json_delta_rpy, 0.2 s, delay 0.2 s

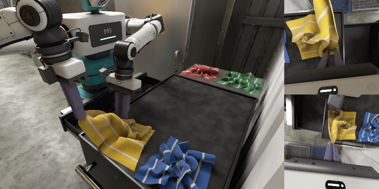R 423 -370 1097, 5 7 -100, 100 0 5, 2. L 418 -206 975, 2 -18 -98, -100 -7 -1, 20. Base. Camera 780 -538 1382, -52 67 -53, 79 61 0

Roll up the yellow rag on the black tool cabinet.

{"right": {"grip": 0.00}, "left": {"position": {"x": 2.7, "y": -0.2, "z": 0.0}, "grip": 0.08}}
